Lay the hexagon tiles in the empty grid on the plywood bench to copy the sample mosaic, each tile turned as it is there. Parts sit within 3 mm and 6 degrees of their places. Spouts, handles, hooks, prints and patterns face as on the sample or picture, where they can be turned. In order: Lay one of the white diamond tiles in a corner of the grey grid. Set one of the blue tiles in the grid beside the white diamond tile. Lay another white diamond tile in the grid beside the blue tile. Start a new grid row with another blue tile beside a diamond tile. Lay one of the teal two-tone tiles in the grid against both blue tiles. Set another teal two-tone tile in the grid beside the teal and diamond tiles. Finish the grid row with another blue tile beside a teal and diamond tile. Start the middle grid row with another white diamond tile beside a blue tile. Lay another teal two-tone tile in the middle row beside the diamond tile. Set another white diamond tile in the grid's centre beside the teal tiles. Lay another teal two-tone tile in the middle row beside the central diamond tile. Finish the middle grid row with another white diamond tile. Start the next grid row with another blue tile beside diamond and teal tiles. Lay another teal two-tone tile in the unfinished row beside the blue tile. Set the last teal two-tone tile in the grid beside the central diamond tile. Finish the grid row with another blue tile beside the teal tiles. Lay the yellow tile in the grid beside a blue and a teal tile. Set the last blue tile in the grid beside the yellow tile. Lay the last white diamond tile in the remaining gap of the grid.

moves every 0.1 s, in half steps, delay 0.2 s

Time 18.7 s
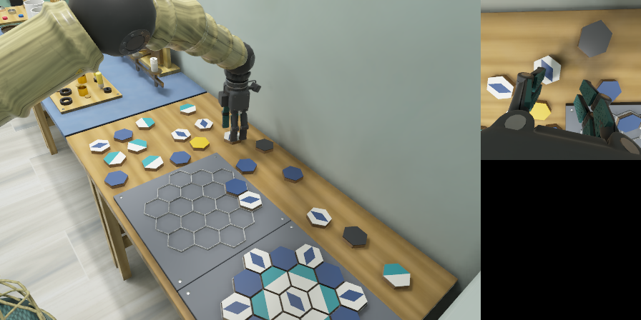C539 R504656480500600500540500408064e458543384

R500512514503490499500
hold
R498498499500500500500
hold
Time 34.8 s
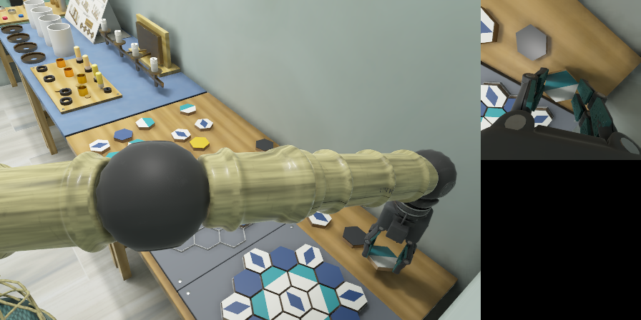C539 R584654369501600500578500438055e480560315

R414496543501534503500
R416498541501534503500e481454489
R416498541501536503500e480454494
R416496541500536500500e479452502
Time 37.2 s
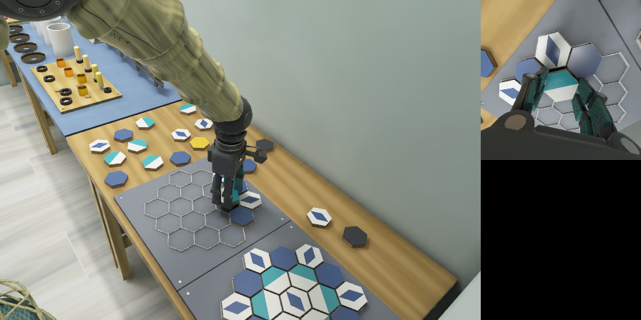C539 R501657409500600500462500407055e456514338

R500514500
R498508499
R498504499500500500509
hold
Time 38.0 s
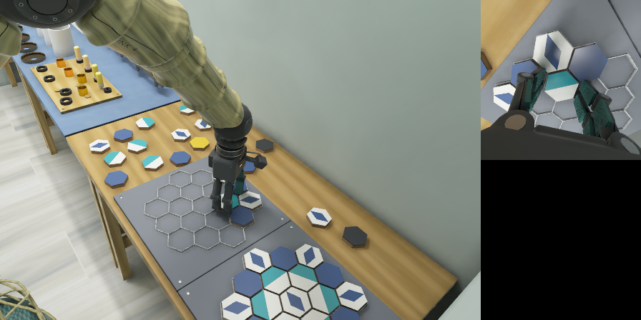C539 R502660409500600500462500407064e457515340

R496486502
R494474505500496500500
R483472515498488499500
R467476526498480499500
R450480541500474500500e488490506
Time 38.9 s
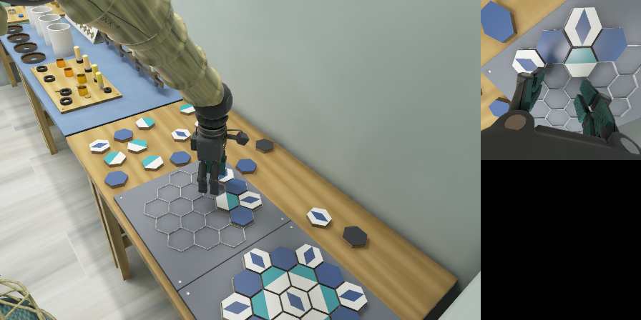C539 R487653421501600500487500401064e452510344

R422498563502470501500
R422500560501470503500
R421502562501470503500
R421502565502470501500e485504546
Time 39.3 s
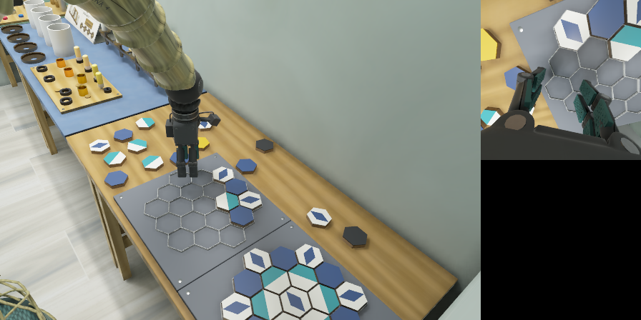C539 R470653435501600499511499401064e448509354

R422500563500470500500e487506544
R422500563500470500500e487508547
R422502563502468501500
R422504563502470501500
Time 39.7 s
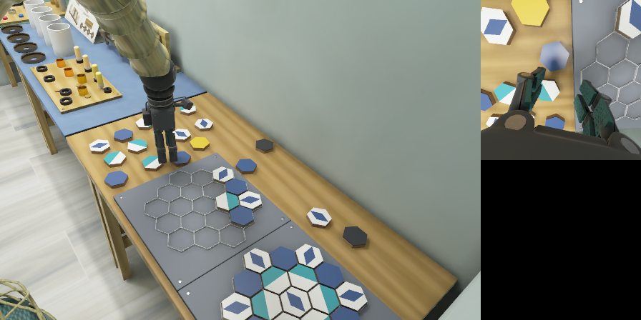C539 R453653449501600499534499406064e444510365

R424506561502470501500e484512552
R432512553500470500500e491518548
R446516543500472500500
R461518532502478501500
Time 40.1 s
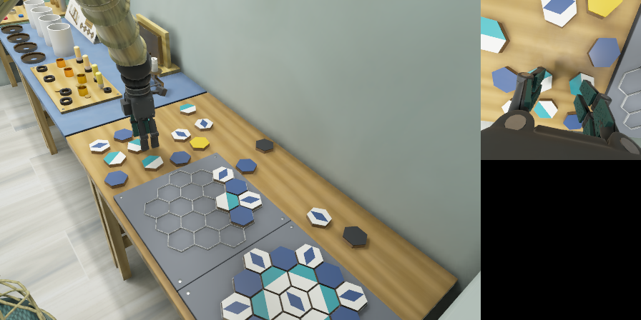C539 R437655462501600500555499416064e441513377

R474518521502484501500
R489512509
R498504503500498500500
hold
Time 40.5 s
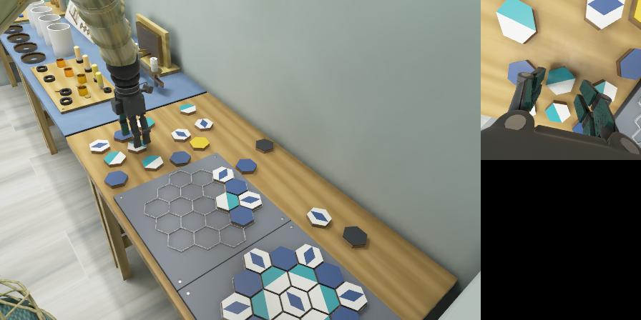C539 R431658468501600500565500424064e440516383

hold
hold
hold
R499500497
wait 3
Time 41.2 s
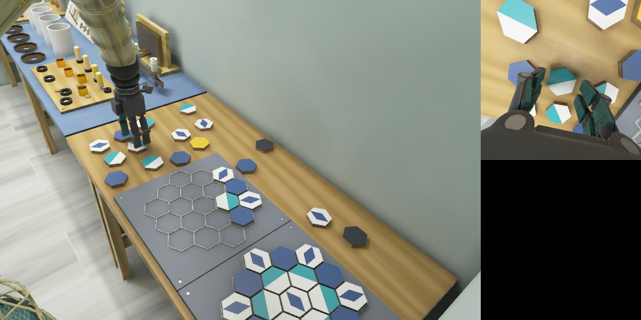C539 R431659467500600500565500424064e440516383

R502512501
R503524499
R500526500
R500520500500498500497
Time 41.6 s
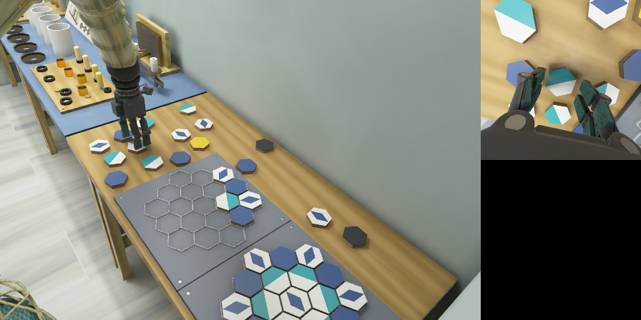C539 R431661467500600500565500424064e440517384

R500510500
R500504500
hold
R497500501500500500492
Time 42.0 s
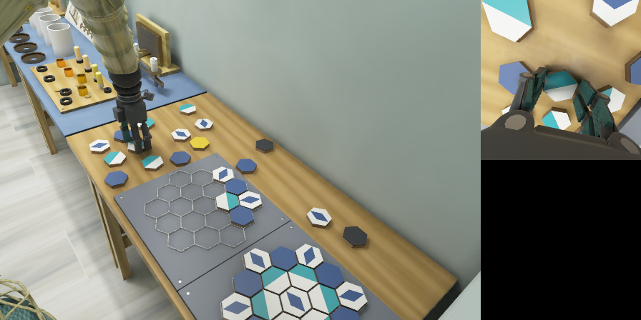C539 R431664467500600500566500425061e440519386

hold
hold
R500500500
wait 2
R501482498e506496485
R505464496
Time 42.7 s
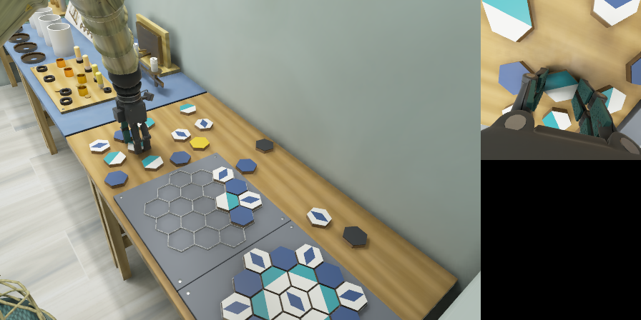C539 R431664467500600500566500425055e440519386

R520458485500502500500
R537462472
R556472458
R571480447500502500500e536496430
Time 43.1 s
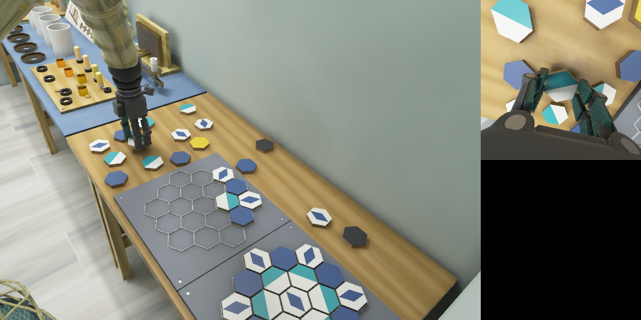C539 R434657465500600500565500424055e442515378

R580488441e542504425
R586494435500502500500e539506425
R589496435500502500500e536508427
R589496435e533510428
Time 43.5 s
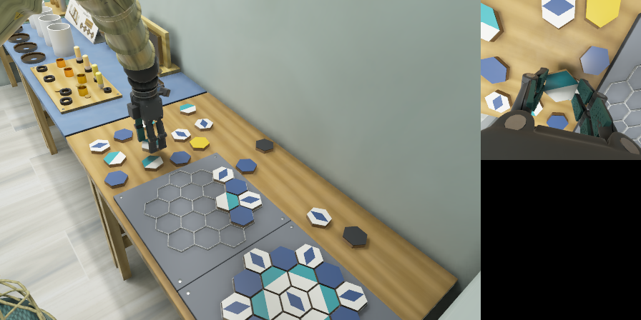C539 R450653453500600500564500423055e450515362

R589498435498502499500e529512430
R587498434498504499500e528514432
R586500435e527516433
R585502437e524518437
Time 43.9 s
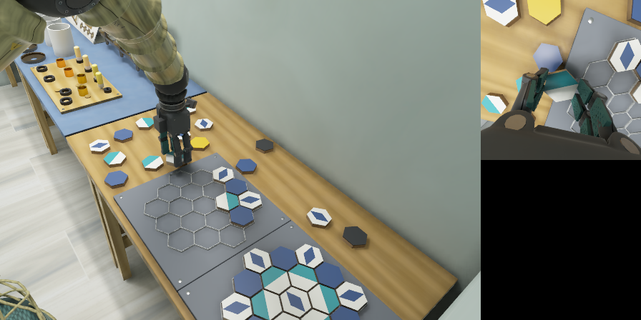C539 R470653438500600500563500422055e458518345

R576506443498502499500e520518446
R563508454
R544510467
R526510479501502498500
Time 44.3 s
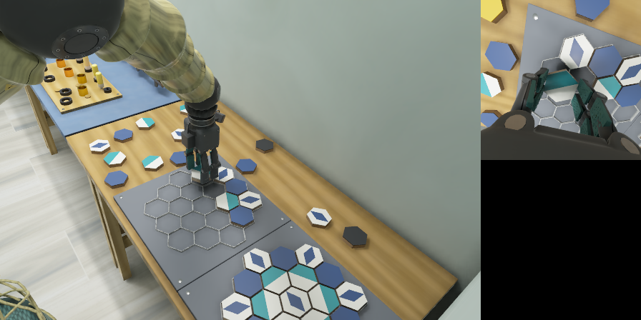C539 R487654425500600500562500422055e463523333

R511506491
hold
hold
hold
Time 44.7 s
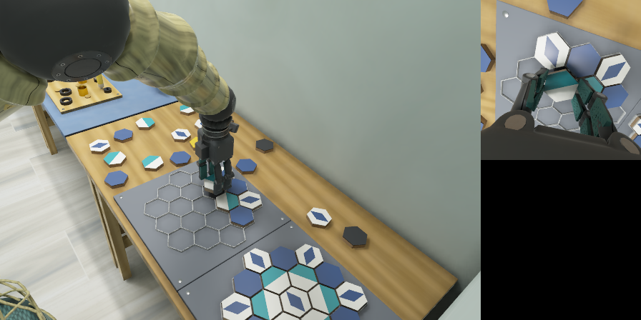C539 R493656421500600501561500421055e464524331

hold
hold
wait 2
R496508502
R495516504498498499500
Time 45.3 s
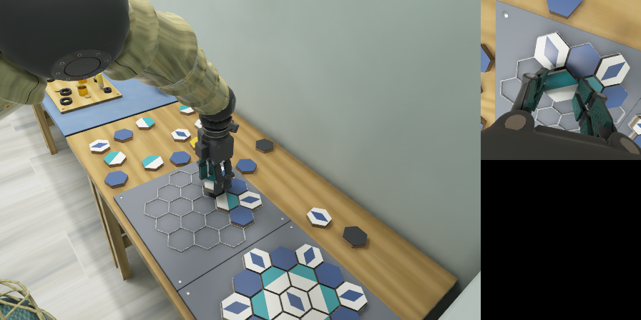C539 R493656421500600500561500421055e463524331

R496518502
R499514502
R500508500
R500504500500500500509
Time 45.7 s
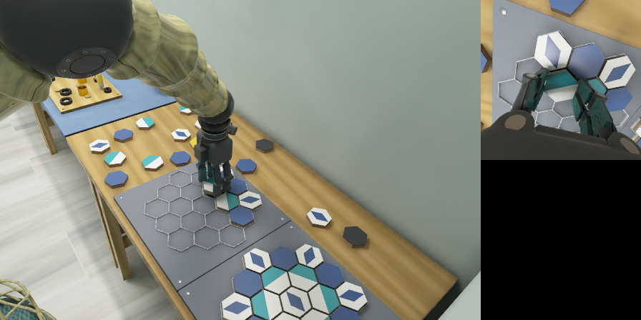C539 R492659421501600500562499421055e464525334

hold
hold
hold
hold
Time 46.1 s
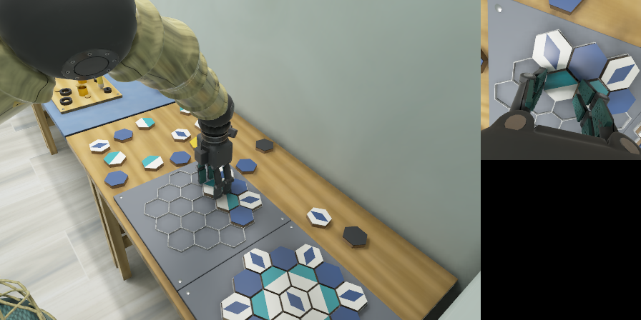C539 R492660421501600500562499421064e464525334

hold
R496488502
R492476504e497492491
R481470514
R466474525
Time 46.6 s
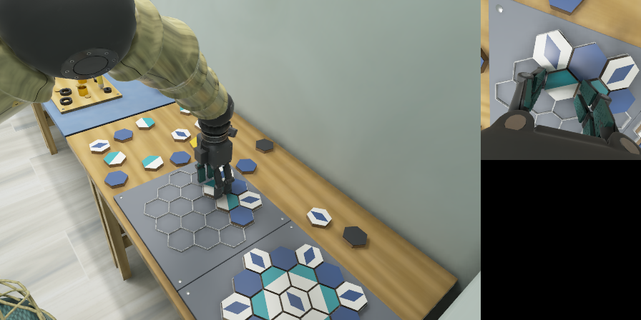C539 R492659422501600500562499421064e464524333

R447482541
R434486554e481482545
R425492560e480486554
R419498561e477486562
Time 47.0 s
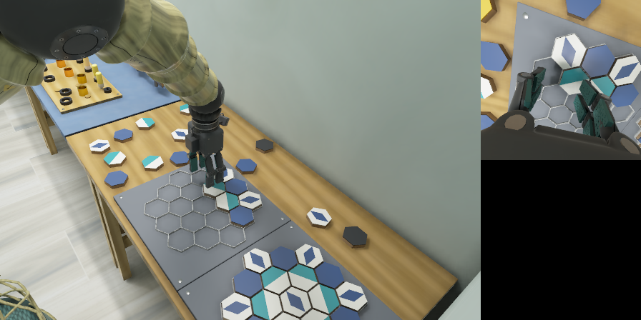C539 R483654429501600500562499421064e460519340

R417498564
R417498564
R417500564e472492566
R417502564
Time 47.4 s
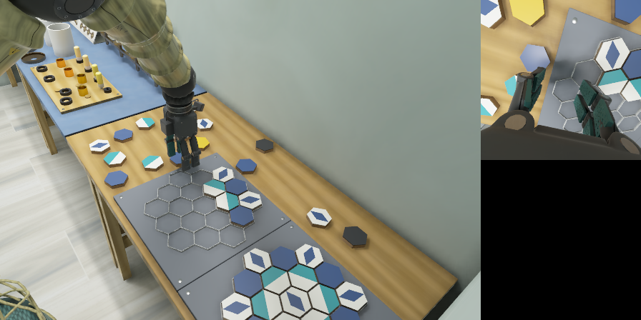C539 R465653442501600499562499421064e453515355

R417502564
R417500564502500501500e468496563
R417500564e470500562
R420500564e464500563
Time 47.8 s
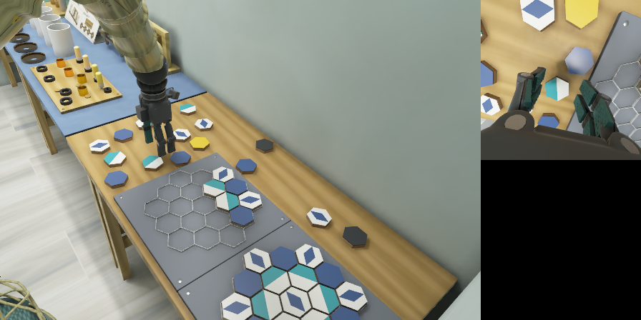C539 R447653457501600499562499421064e445514370

R420504564e460504565
R418506562e460506565
R425510555
R442516545
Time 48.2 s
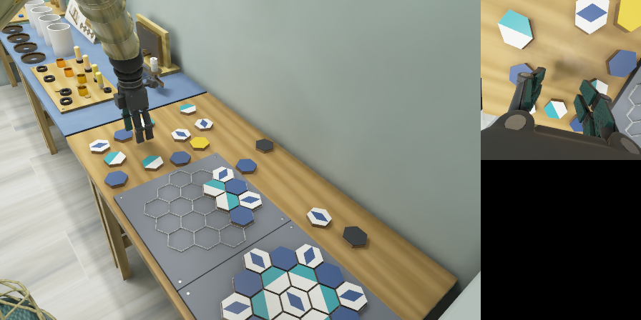C539 R429654471501600500562499421064e436515385

R458518532
R475518519
R489512509
hold
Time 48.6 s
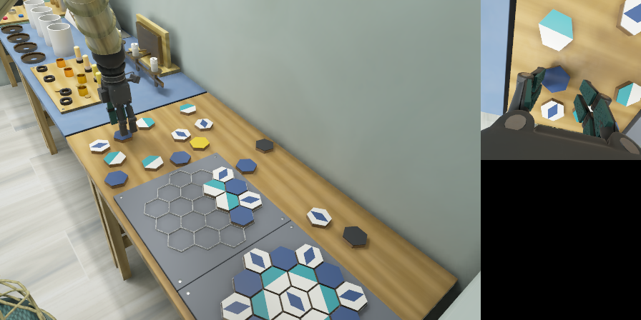C539 R417657480501600500562499421064e430516395

hold
hold
hold
hold
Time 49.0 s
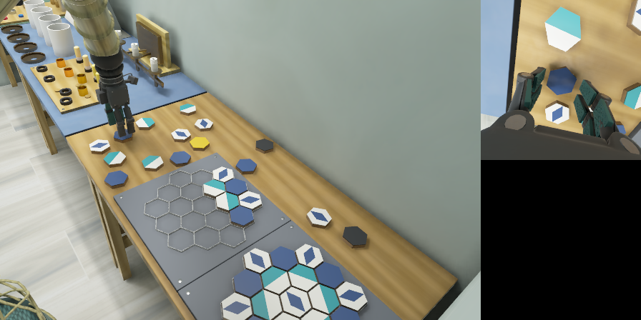C539 R417658481501600500562500421064e430517395

R501500498
hold
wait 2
R500512500500502500500
R500524500
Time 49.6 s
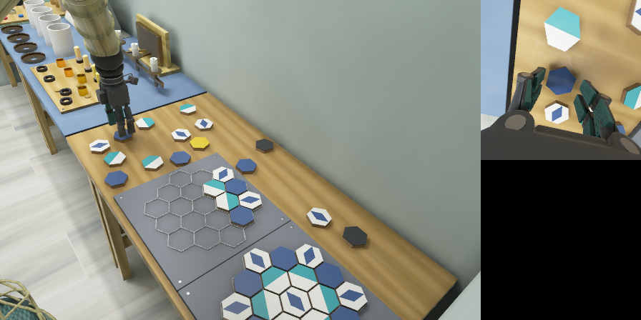C539 R417658480501600500562500421064e430517395

R500528500
R500522500500500500497e510516507
R500512500e511512502
R500506500e503504502
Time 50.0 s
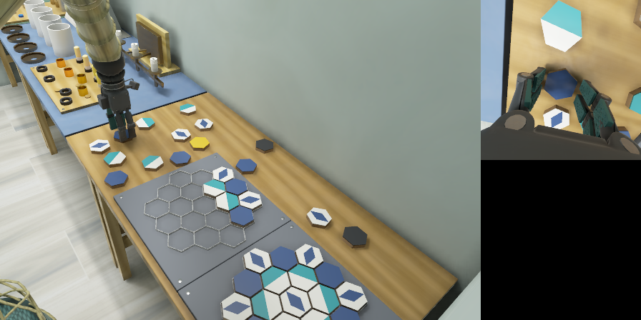C539 R417664480501600500561499421061e431520398

Re499500502
hold
R500498500500500500492
hold
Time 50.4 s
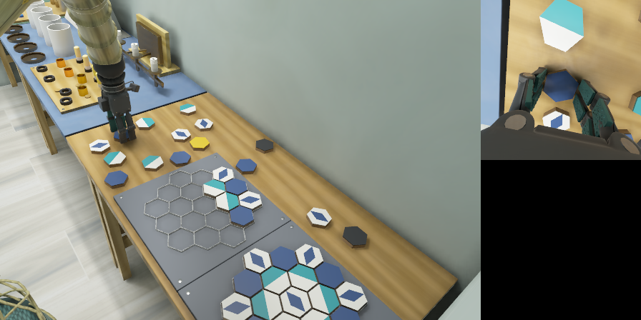C539 R417665480501600500561499421061e431520398

hold
hold
R501482498
R505464496
R518458488
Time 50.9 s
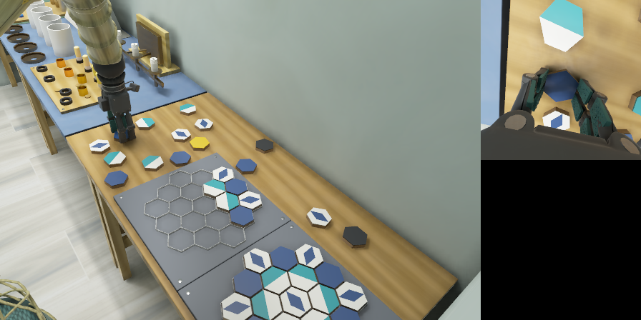C539 R417664480501600500561499421055e431519397

R531462476
R552472463
R565482452e542494439
R574488446
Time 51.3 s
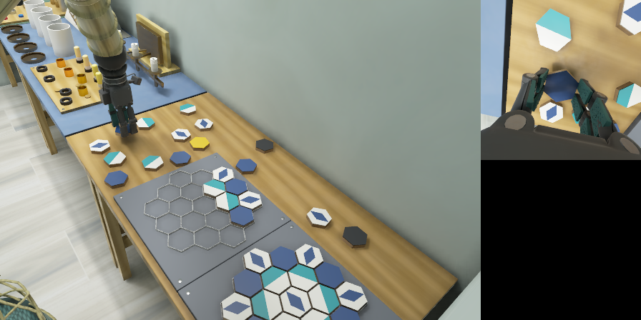C539 R422655477501600500561500421055e434515388

R581492442
R581496442
R581498442e543506435
R581498442e544510433
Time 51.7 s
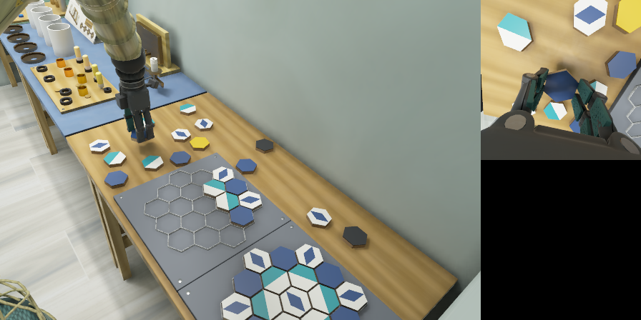C539 R439653464500600500561500421055e444514374

R583500440
R581498442
R580498444e533512435
R581498442
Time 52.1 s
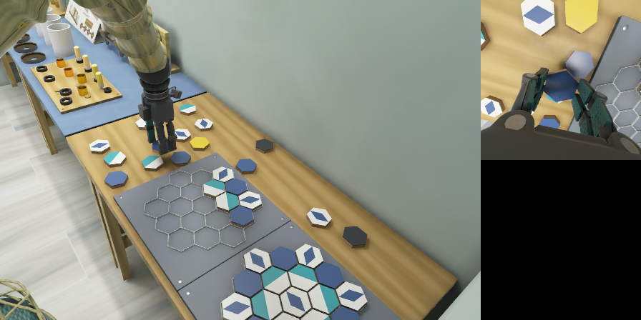C539 R457653451500600500561500421055e452516359

R581502442
R568506450
R556508458e521518459
R542510471
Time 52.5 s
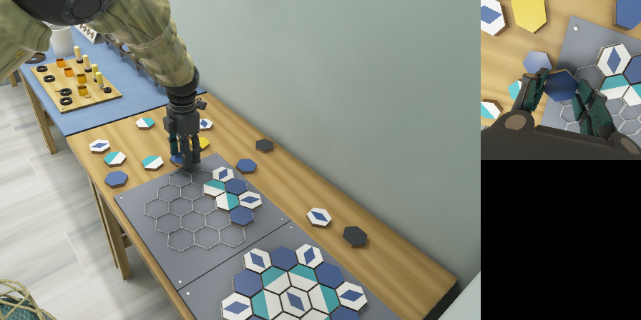C539 R475654438500600500561500421055e459520346

R527510482
R510506492
hold
hold
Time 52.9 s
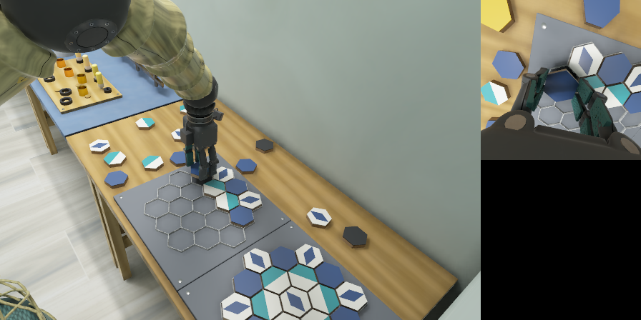C539 R483656433500600500561500421055e461522342

hold
R499508502
R501516503
R501518503
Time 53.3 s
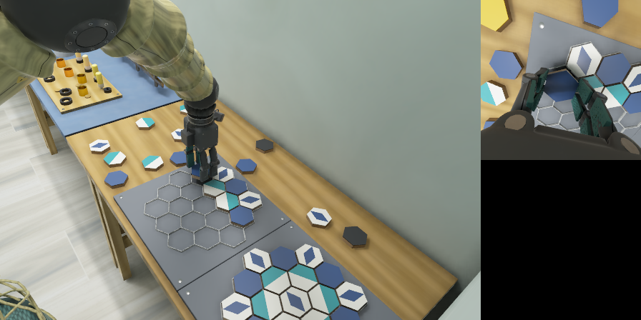C539 R483656432500600500561500421055e461522342

R500516500
R498510499
R497504501500500500509
R499500502
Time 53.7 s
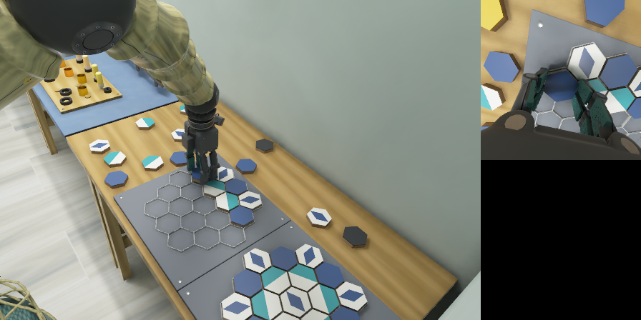C539 R483660433500600500561500421055e462524344

hold
hold
hold
hold
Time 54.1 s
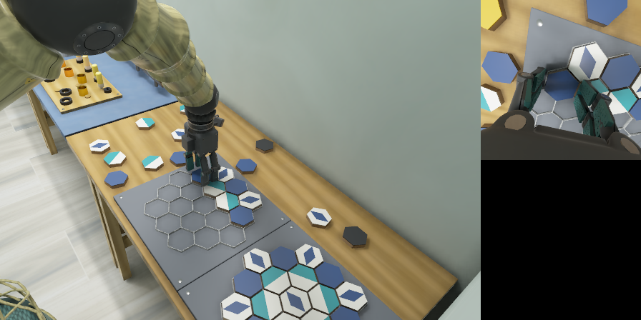C539 R483660433500600500561500421064e462524345

R499488502
R498476506500498500500
R498470520500490500500
R497474539500484500500e503506514
R496482563500482500500e503514534
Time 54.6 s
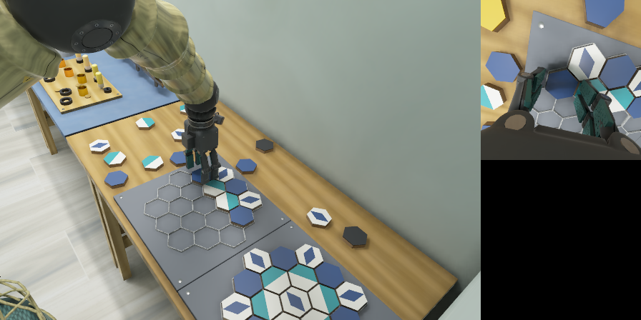C539 R483657434500600500562500422064e461523344

R494488579500480500500e502520553
R494492590500478500500e500526563
R493496595500478500500e499530568
R492500596500478500500e497534571
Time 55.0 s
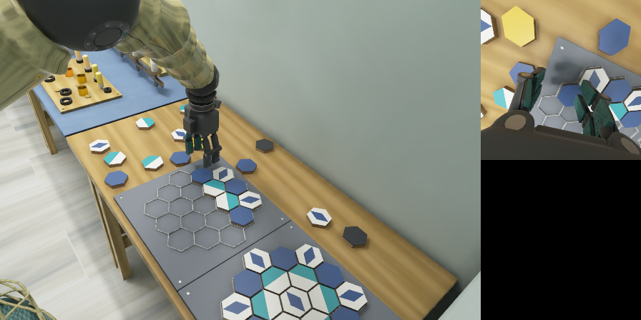C539 R482653449500600500573500432064e462527355

R493502598501478498500e496536573
R495502596501478498500
R493500598503478499500
R493504598503478499500
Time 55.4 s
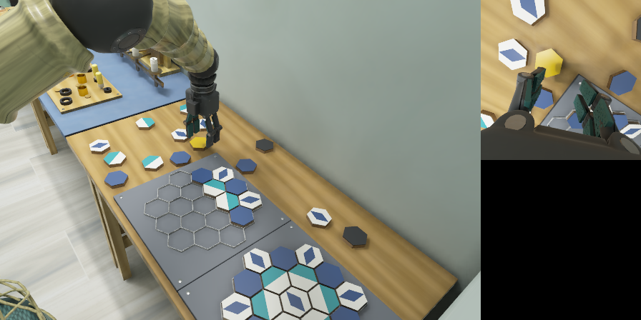C539 R481653470500600499584499446064e461535371

R494508593500478500500e487548571
R494512583500478500500e488550563
R496516570503480499500e490546554
R498518549503484499500
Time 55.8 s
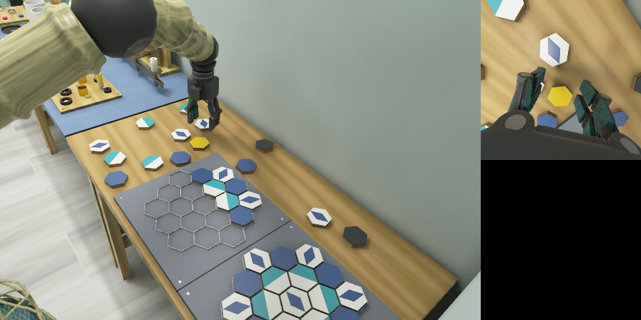C539 R480654491500600499592500461064e458546387

R497518529501488498500
R498512513501494498500
hold
hold
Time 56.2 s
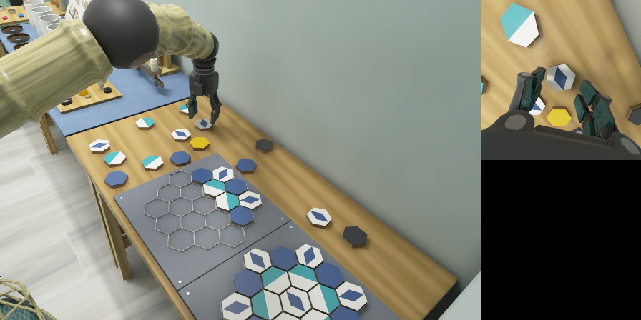C539 R479658501500600499596500472064e456552394

hold
R502512501
R502524501
R500526500
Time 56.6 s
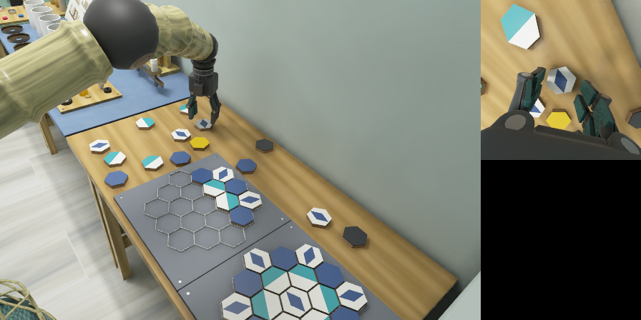C539 R479659501500600500596500472064e456552394

R500520500500500500497
R499512502
R499506502
hold
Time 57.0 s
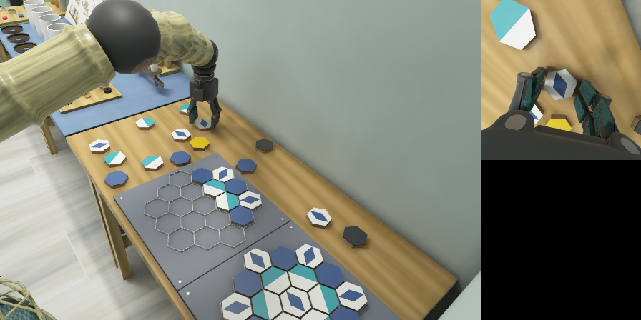C539 R479664501500600500596500472061e457555395

R498500499500500500492
hold
hold
hold
